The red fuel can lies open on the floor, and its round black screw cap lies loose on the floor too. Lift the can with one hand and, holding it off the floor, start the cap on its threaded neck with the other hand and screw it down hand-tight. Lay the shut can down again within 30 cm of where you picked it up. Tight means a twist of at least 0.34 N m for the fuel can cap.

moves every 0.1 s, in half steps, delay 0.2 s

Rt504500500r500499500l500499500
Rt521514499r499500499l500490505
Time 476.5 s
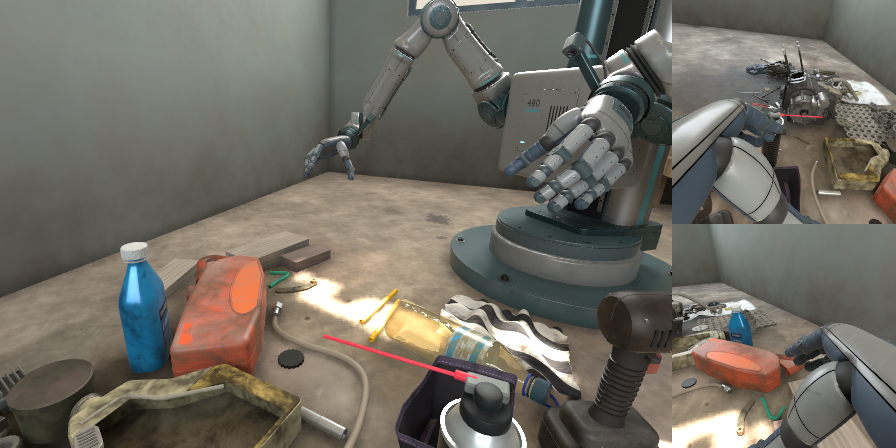C518 R493542488504572431406480474093t515490622i521603619m504605623r487605619l472601598e561447515 L553519356430570513520502598093t515510622i521397619m504395623r487394619l472398598e672516353

Rt521517501r499488503l496491505
Rt519532502r497482504l495489505
Rt514535498r497482503l497485505
Rt512528497r499482501l498484504
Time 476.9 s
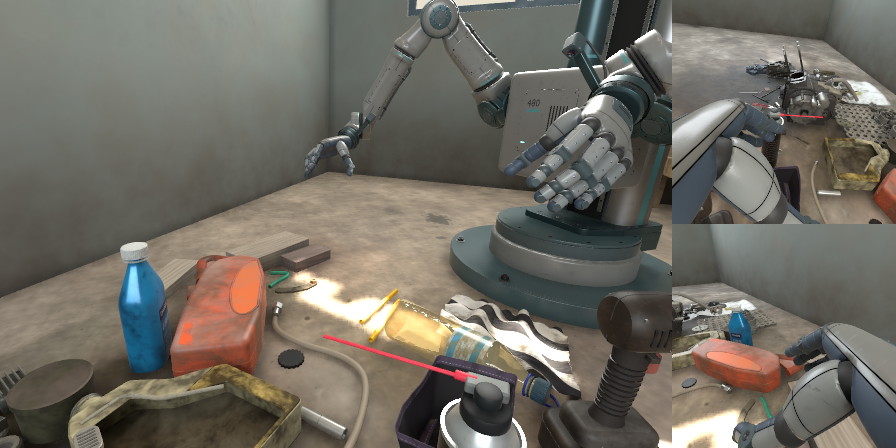C518 R493542488504572431406480474086t534503623i521603619m504605623r486599621l469593603e561447515 L553519356430570513520502598093t515510622i521397619m504395623r487394619l472398598e672516353

Rt511515496r501482500l499484503
Rt509506496r502482499l502485501
Rt509503496r502483497l504486500
Rt509503496r502483496l505488500
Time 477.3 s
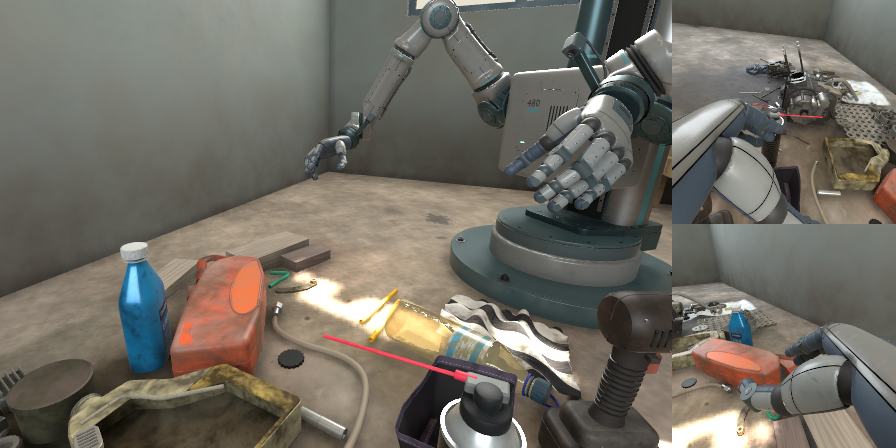C518 R493542488504572431406480474055t549534620i521603619m504605623r485575623l466575608e561447515 L553519356430570513520502598093t515510622i521397619m504395623r487394619l472398598e672516353

Rt508505495r502483495l504490499
Rt508504495r502485494l504490499
Rt509502495r501490495l505489497
Rt509501495r501494496l504491498
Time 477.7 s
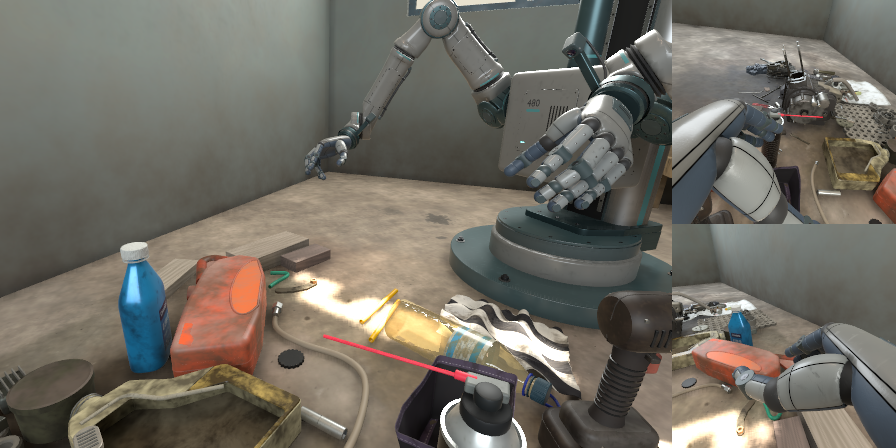C518 R493542488504572431406480474050t560539615i521603619m504605623r488554618l472560607e561447515 L553519356430570513520502598093t515510622i521397619m504395623r487394619l472398598e672516353

R499502498t509501495
R496508493504498500500t509502495
R492516484509496500500t508502494e495506498
R487526473513492500500t508502494e489510501
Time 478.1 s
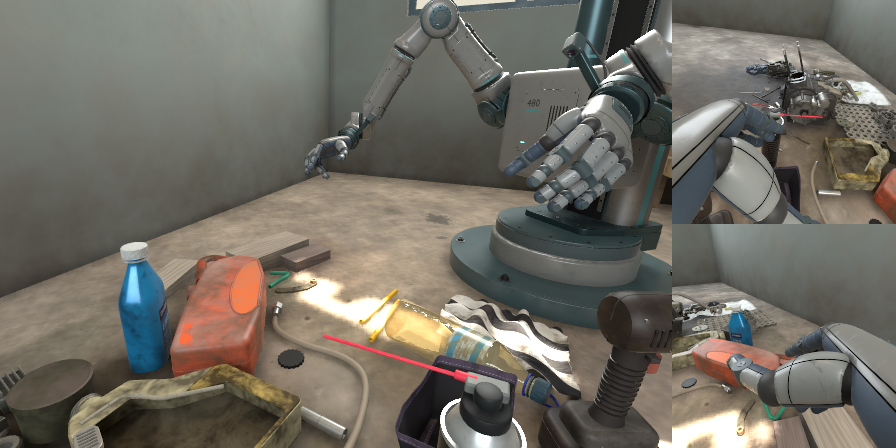C518 R493542488504572431406480474048t571541608i521603619m504605623r489546614l476549605e561447515 L553519356430570513520502598093t515510622i521397619m504395623r487394619l472398598e672516353

R479536463518490500500t509503492e483516497
R475544454523490502500t511504490l502503500e480520492
R470546448527490505500t512505487l503504501e480524492
R462546441529492508500t511506486l504502500e478528491
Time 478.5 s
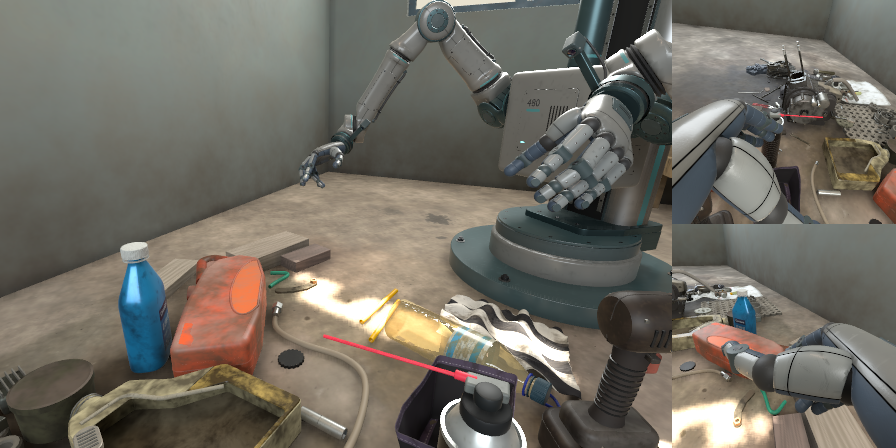C518 R490548482508578438407483467046t580544602i521603619m504605623r489546613l475549605e558450514 L553519356430570513520502598093t515510622i521397619m504395623r487394619l472398598e672516353

R456542435530494510500t510507485l505499499e477530489
R452536430530496510500t508507485l504500500e475534490
R448528432527500513500e476536492
R443518435526504516500l504500500e476536492
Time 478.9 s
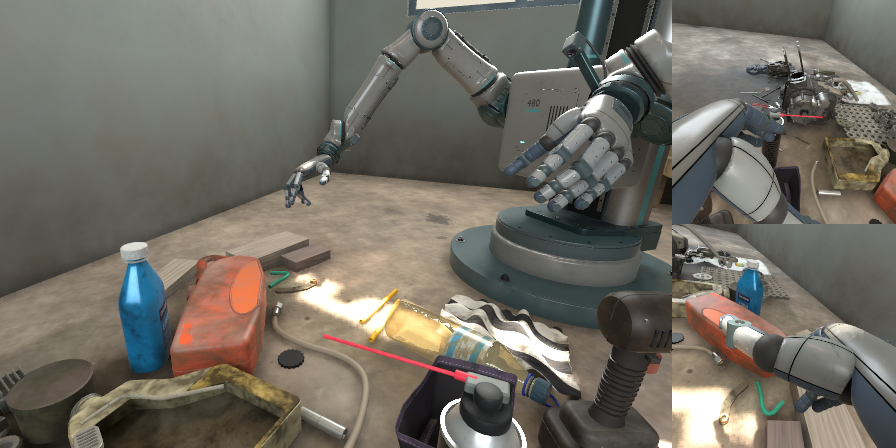C518 R481559469507591459410488457037t596552583i521603619m504605623r489546613l474552606e553456512 L553519356430570513520502598093t515510622i521397619m504395623r487394619l472398598e672516353

R442508437524508517500l504500500e478538491
R441496444521512516500e480536492
R441490453519516515500e482538496
R443480466516518514500e483536497
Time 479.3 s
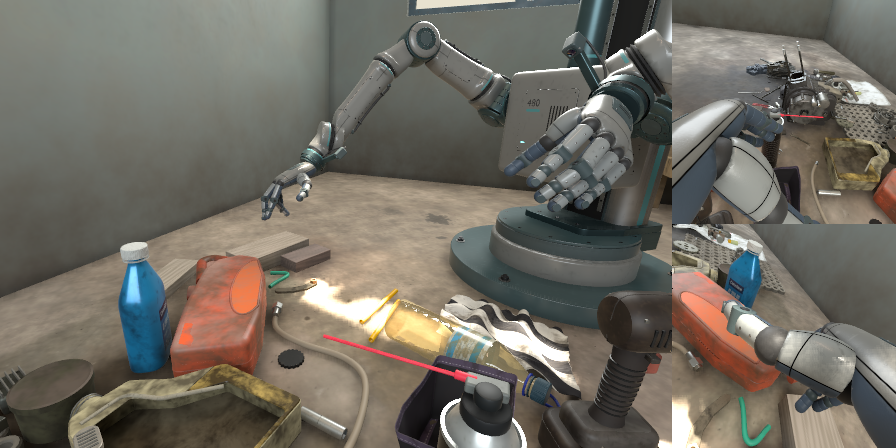C518 R468563456497597476410487458034t599555575i521603619m504605623r489546613l474553606e548463510 L553519356430570513520502598093t515510622i521397619m504395623r487394619l472398598e672516353

R451480478513520512500l504499499e486532498
R456478484510520511500e489526492
R463482494509518509500l505498499e492522493
R472484498508516507500l505497499e494518496
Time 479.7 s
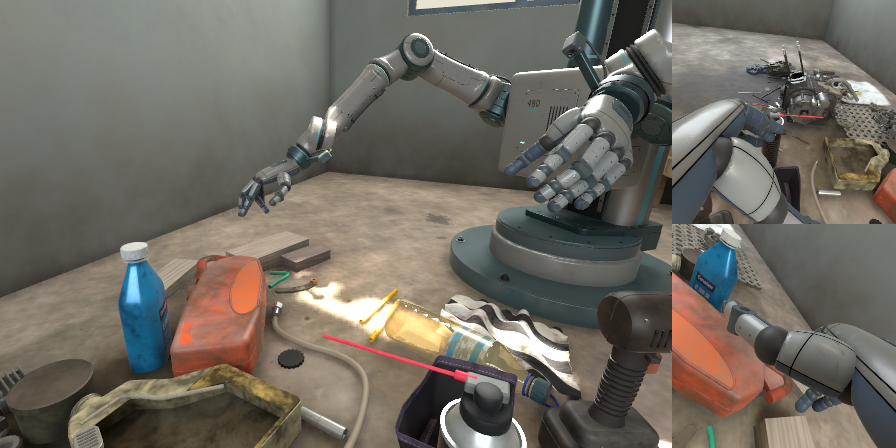C518 R457559449486598489407483469034t599556575i521603619m504605623r489546613l474553606e545471509 L553519356430570513520502598093t515510622i521397619m504395623r487394619l472398598e672516353

R480488501504512504500e495514498
R487492502504508503500l504501500e496510496
hold
hold
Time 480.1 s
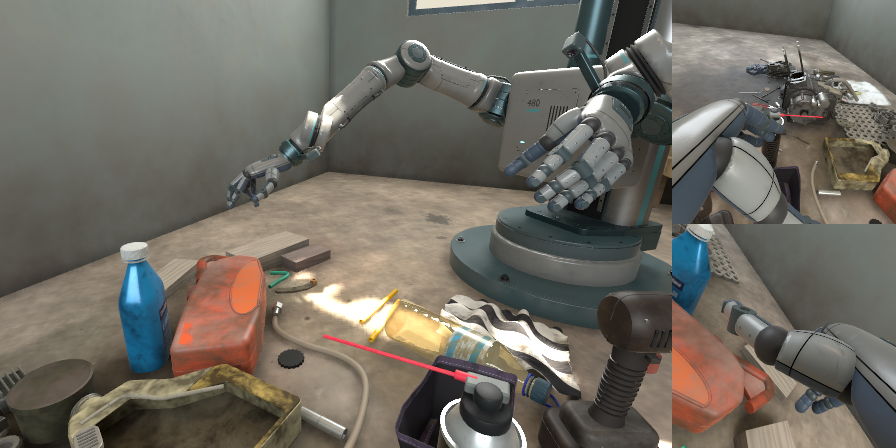C518 R451556449481598495404480478034t599556575i521603619m504605623r489546613l474550606e543475508 L553519356430570513520502598093t515510622i521397619m504395623r487394619l472398598e672516353

R500500500
hold
Rl505499499
R500506500l505498499e500506500 L500506500e500506500
R500522500e500522500 L500522500e500522500
R500538500e500538500 L500538500e500538500
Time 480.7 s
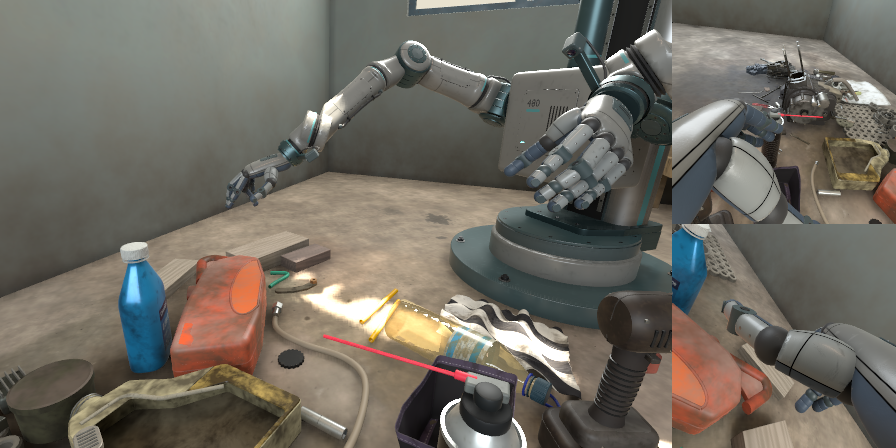C518 R451556449481598496404480479034t599556575i521603619m504605623r489546613l474553606e543476508 L553519356430570513520502598093t515510622i521397619m504395623r487394619l472398598e672516353

R500548500l504501500e500546500 L500548500e500546500
R500544500l504500500e500544500 L500546500e500544500
R500538500e501540502 L500538500e499542498
R500522500l504501500e501524502 L500522500e497526499
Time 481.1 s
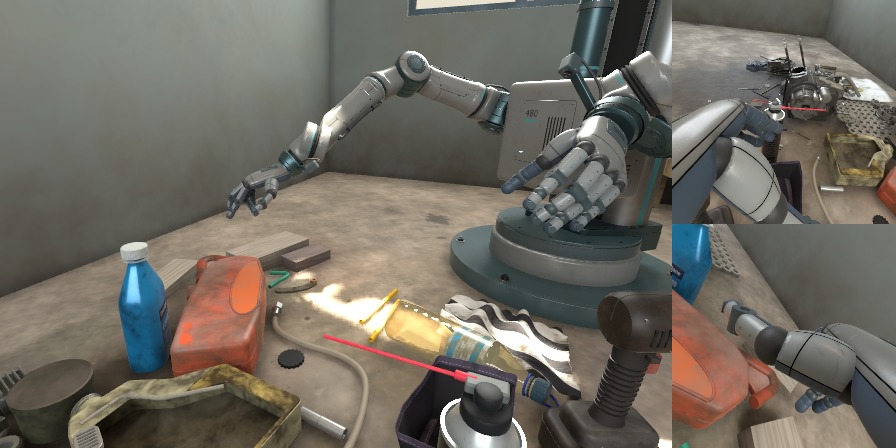C518 R451562449481598496404480479034t599556575i521603619m504605623r489546613l474552606e543483508 L553525356430570513520501598093t515510622i521397619m504395623r487394619l472398598e672523353

hold
Rl504501500 L500500500
hold
Rl504499499
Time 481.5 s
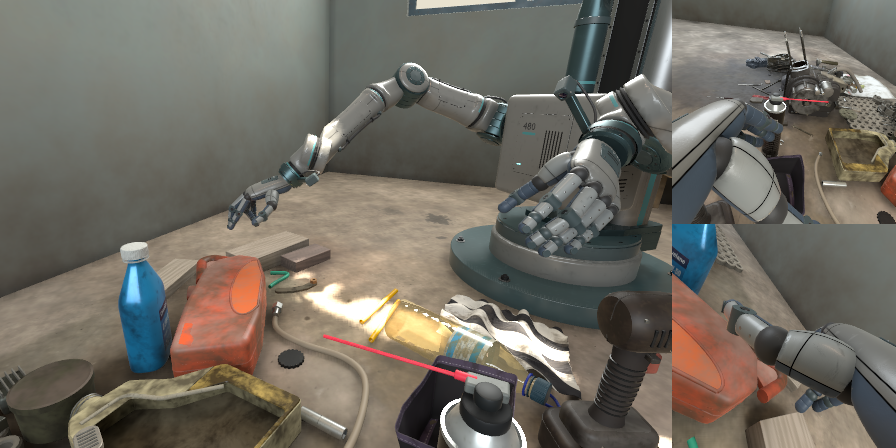C518 R451569449480598496404480479034t599556575i521603619m504605623r489546613l474553606e543488508 L553532356430570513520502598093t515510622i521397619m504395623r487394619l472398598e672529353

hold
R495514498l505498499
R486538494l505497499
R479558493
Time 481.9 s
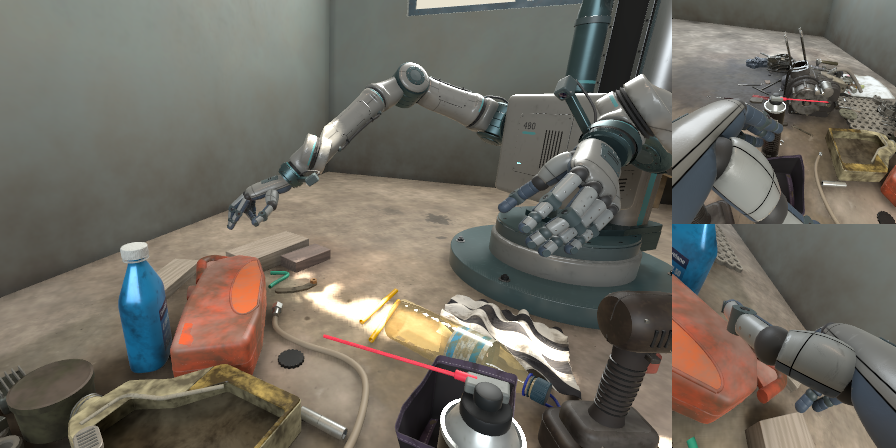C518 R451569449481598496404480479034t599556575i521603619m504605623r489546613l474553606e543488508 L553532356430570513520502598093t515510622i521397619m504395623r487394619l472398598e672528353

R476562492500498500500l504501500
R479560495
R487558496
R492550497
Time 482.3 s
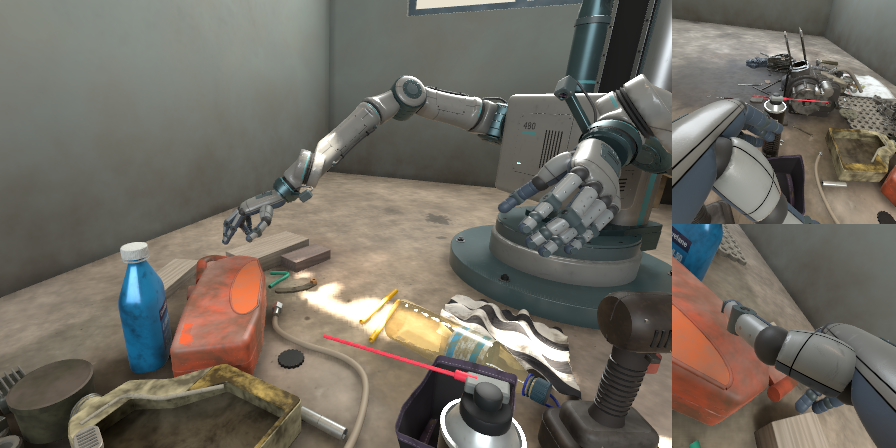C518 R447579448481598496404481478034t599556575i521603619m504605623r489546613l474551606e541498504 L553532356430570513520502598093t515510622i521397619m504395623r487394619l472398598e672528353

R495536498l504499499
R504520498500502500500
R519510497500506500500l505498499e502488495
R529502495500508500500l505497499e503474496
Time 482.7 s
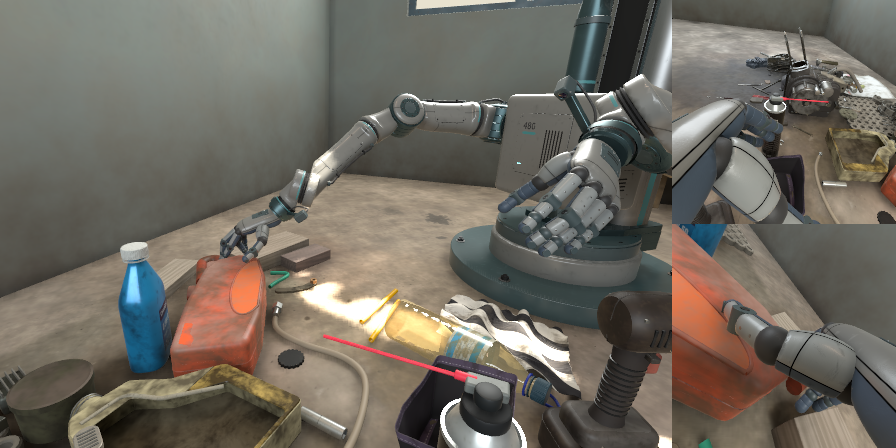C518 R445589447481598496404481478034t599556575i521603619m504605623r489546613l474553606e540508500 L553532356430570513520502598093t515510622i521397619m504395623r487394619l472398598e672528353

R530500494500506500500i501498501
R530500494500508500500i502497501l504501500
R532500493500510500500i502496502
R533500490500510500500
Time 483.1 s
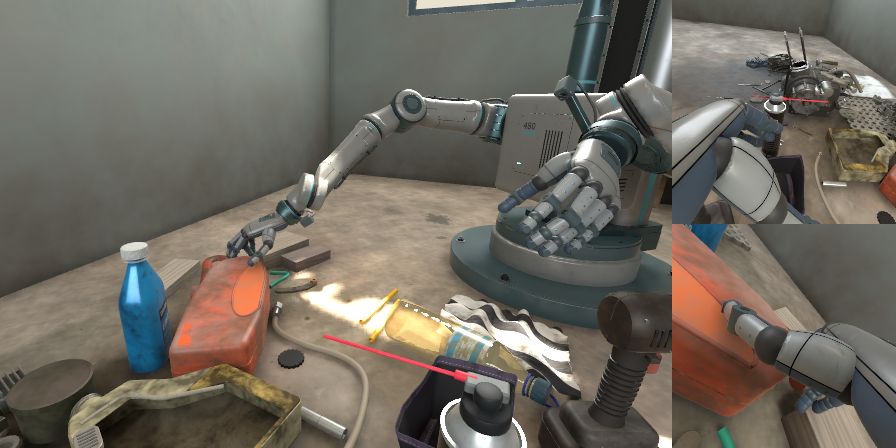C518 R450591447481598496404480483034t599556575i521605619m504605623r489546613l474551606e541504500 L553532356430570513520502598093t515510622i521397619m504395623r487394619l472398598e672528353

R530500489500510500500i501495502
R530500488502512499500i501495502
R531500487502512499500l505499499
R521492489500508500500i500499501l505498499
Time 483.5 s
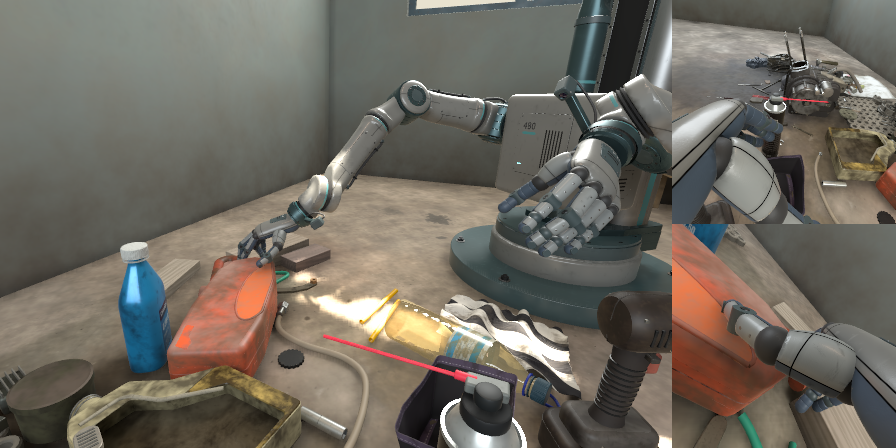C518 R456591445480598497403480491033t599556575i522602619m504605623r489546613l474553606e542499497 L553532356430570513520502598093t515510622i521397619m504395623r487394619l472398598e672528353

R505472493i500502499
R486456503496500497500i500506498
R469448513488500495500i500505498l504501500
R460458522479500495500i500502499l504500500
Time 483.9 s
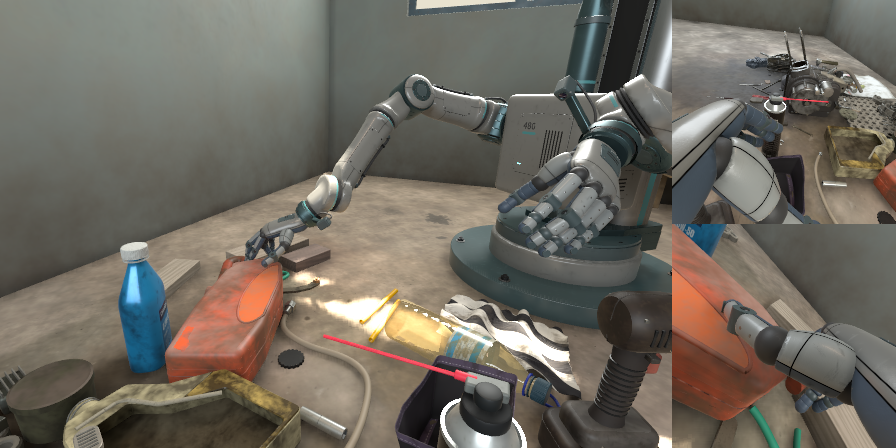C518 R460589443480598499402480497032t599555575i522600620m504605623r489546613l474552606e544495495 L553532356430570513520502598093t515510622i521397619m504395623r487394619l472398598e672528353

R456474529474498493500
R455486531471498492500i500499501l504501500
R457490530470498493500i500499501l504501500
R457492530470498493500
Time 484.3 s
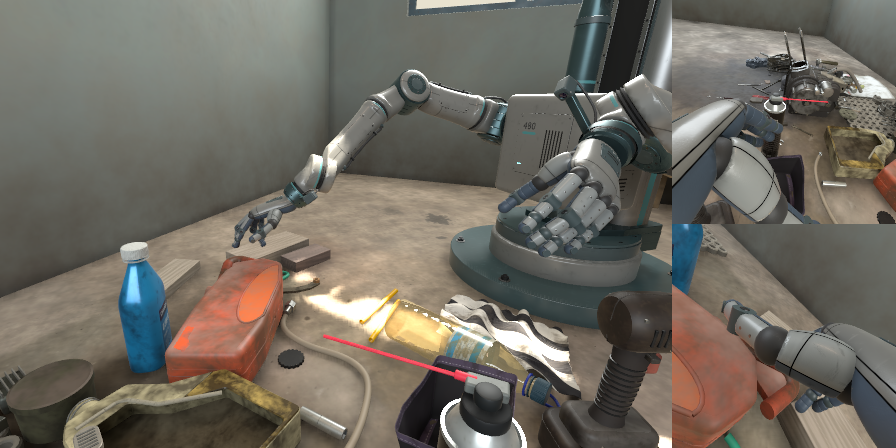C518 R453579447484598486401484499034t600555575i522604618m504605623r489546613l474552606e542493503 L553532356430570513520502598093t515510622i521397619m504395623r487394619l472398598e672528353

R457492530470498493500
R464492527475500495500
R481496516l504499499
Rl505498499
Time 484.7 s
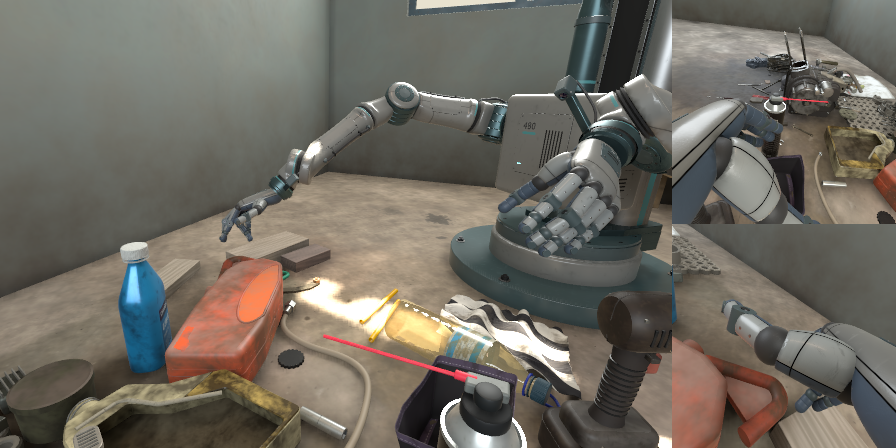C518 R444577452490593464401489500034t600555575i522603619m504605623r489546613l474553606e539502515 L553532356430570513520502598093t515510622i521397619m504395623r487394619l472398598e672528353

Rl505497499
hold
Rl504501500
Rt497491510i499489503m500487500r498518506l501518502
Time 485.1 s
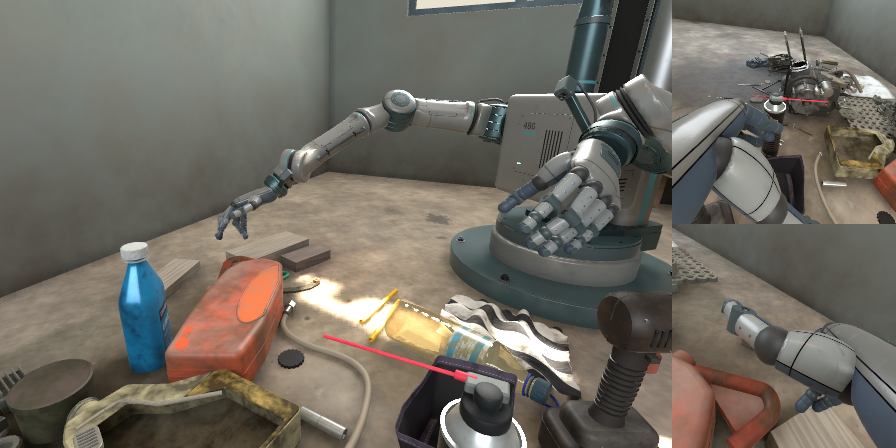C518 R441576454491591459400490501034t600555575i522603619m504605623r489546613l474553606e539505518 L553532356430570513520502598093t515510622i521397619m504395623r487394619l472398598e672528353

Rt483471529i500499500m500499500r499549508l498548494
Rt459453542i500502499m500502500r499549507
Rt429449537m500507500r500535501
Rt432465521r500516498
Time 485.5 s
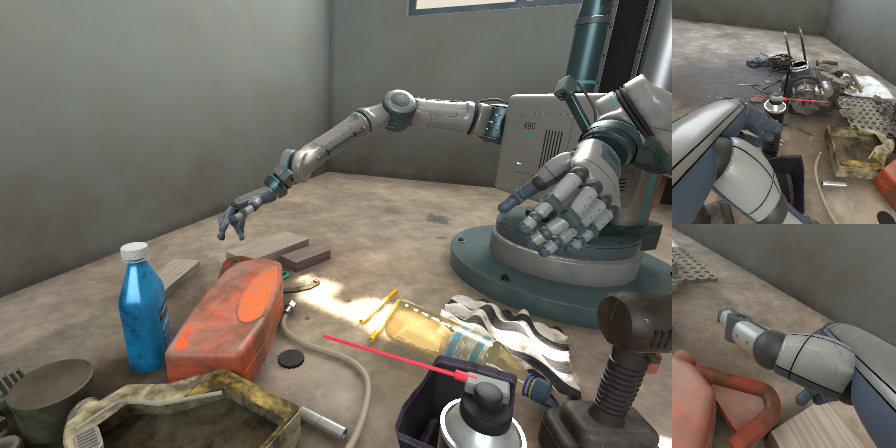C518 R442576454491591459401490501037t596545586i521597621m504598623r487564620l473571608e539505518 L553532356430570513520502598093t515510622i521397619m504395623r487394619l472398598e672528353

Rt457478505r500510497l501505498
Rt483490498
Rt494495498
Rt494499499
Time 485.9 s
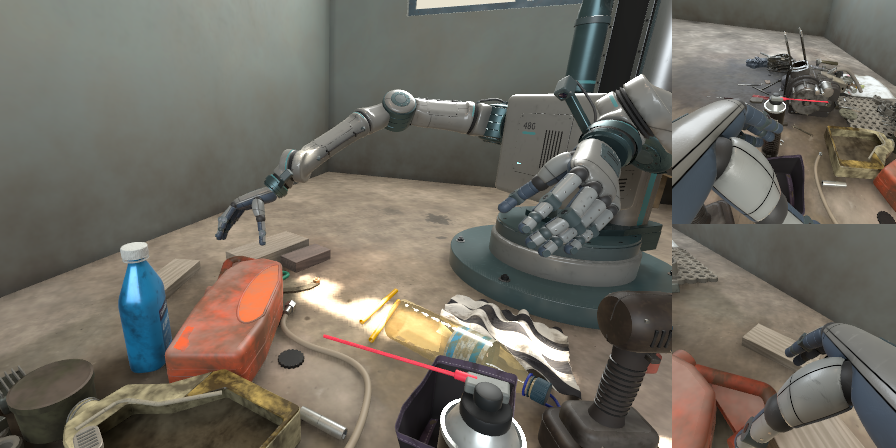C518 R442576454491591459401490501093t522495624i521603619m504605623r487602621l471599599e539505518 L553532356430570513520502598093t515510622i521397619m504395623r487394619l472398598e672528353

R502504499t497500499
R502524490t499500500
R504546480
R502558477
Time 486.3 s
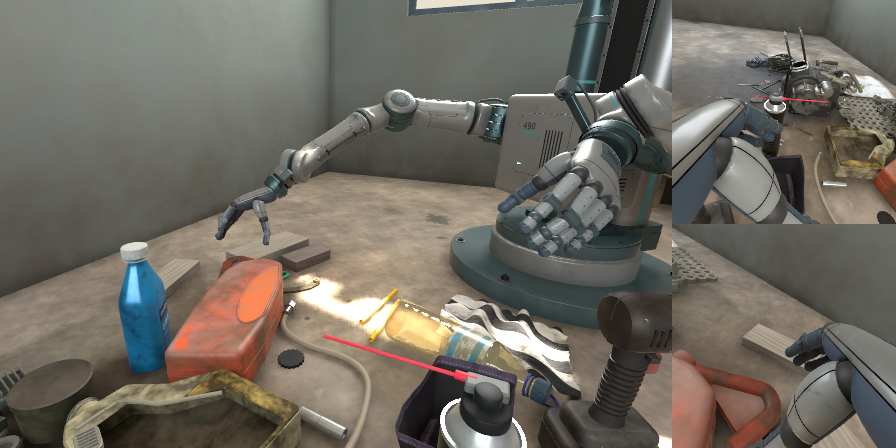C518 R442577454491591459401490501093t515490622i521603619m504605623r487605619l472602598e539505518 L553532356430570513520502598093t515510622i521397619m504395623r487394619l472398598e672528353

R499554476
R499546480
R497536486
R496526488
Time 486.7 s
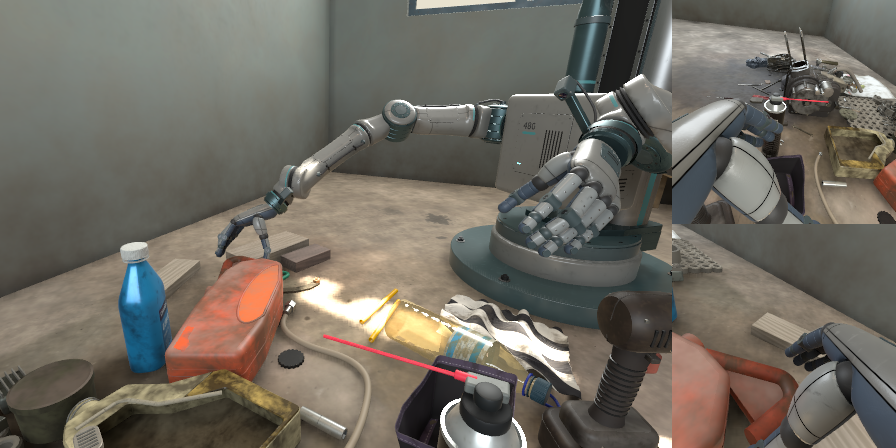C518 R442586450491591459400490501093t515490622i521603619m504605623r487605619l472602598e538512511 L553532356430570513520502598093t515510622i521397619m504395623r487394619l472398598e672528353

R497522490
R497512495
hold
hold
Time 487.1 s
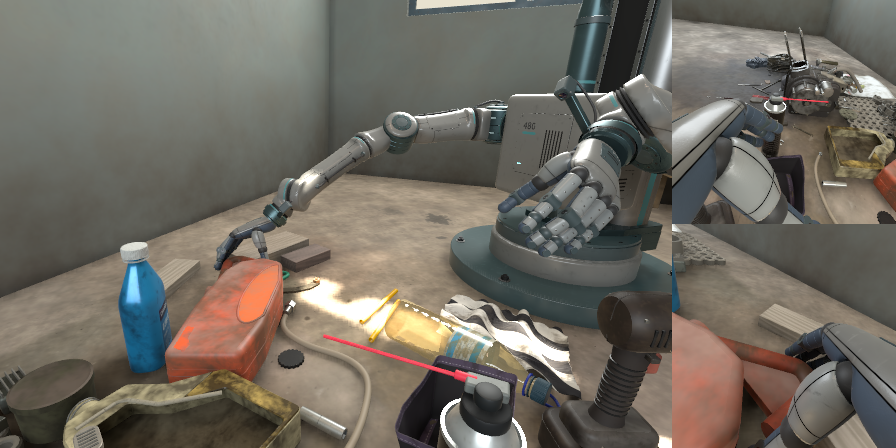C518 R442593447491591459400490501093t515490622i521603619m504605623r487605619l472602598e539520507 L553532356430570513520502598093t515510622i521397619m504395623r487394619l472398598e672528353

R500500500
Rt500505500i500496502m500495500r500494500l500497502
hold
R499502498t500505500r500495500l500497502
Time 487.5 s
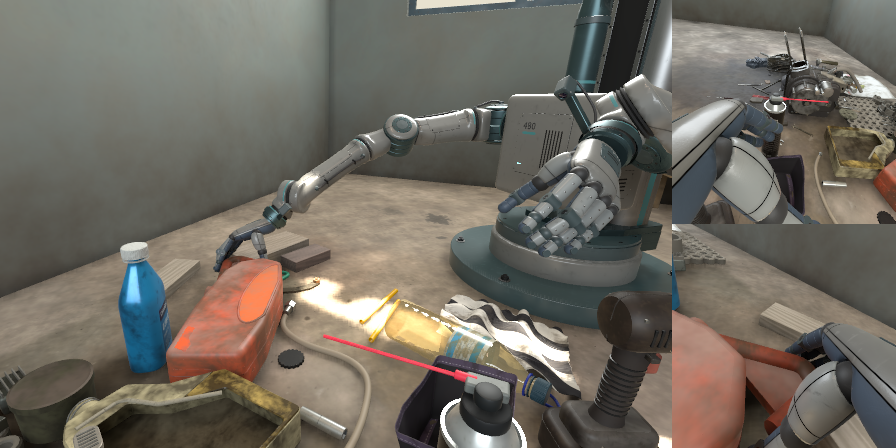C518 R441594446491591459400490501093t515490622i521603619m504605623r487605619l472602598e539521507 L553532356430570513520502598093t515510622i521397619m504395623r487394619l472398598e672528353

Rt500499500i500502500m500496500r500495500l500497502
Rm500496500r500495500l500496502
Rm500496500r500495500
Rm500496500r500495500l500496502
